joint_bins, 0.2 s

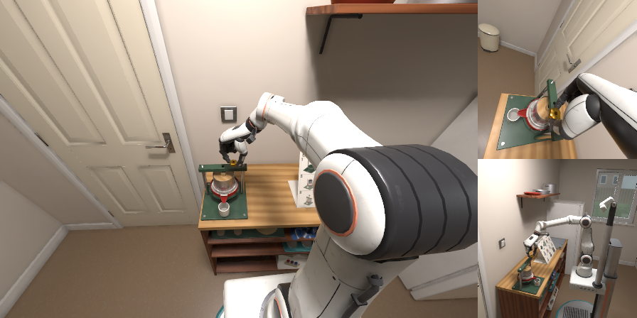R joints -1 2 105 18 67 -91, 567 124 292, -1 -2 -100, 54 84 -2, 14, tips 20 42 176, 21 92 177, 9 64 89, -14 60 80, -31 59 72. Torso joints 519. Base. Camera 25 149 775, 75 -7 -65, -9 -100 0

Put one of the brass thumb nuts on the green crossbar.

110 141 110 124 131 131 0 128 128 128 128 128 128 128 128 128 128 128 128 128 128 128 128 128 128 128
